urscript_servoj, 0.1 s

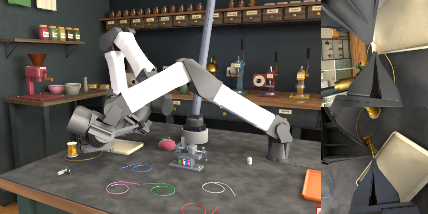R joints 74 -11 147 51 131 -61, 235 -204 917, 61 -27 -75, -60 -77 -22, 0. L joints 51 60 57 36 28 31, 267 -205 903, -55 -72 -41, 23 35 -91, 1. Camera 975 381 1179, -87 -47 -18, -47 88 0
servoj([1.2891, -0.1931, 2.5654, 0.8846, 2.2927, -1.0618]) # right
rq_move(255) # right
servoj([0.8818, 1.0536, 0.9874, 0.6332, 0.4824, 0.5473]) # left
rq_move(253) # left

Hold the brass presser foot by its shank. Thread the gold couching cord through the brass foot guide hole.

servoj([1.2766, -0.2004, 2.5690, 0.8749, 2.2934, -1.0779]) # right
rq_move(255) # left
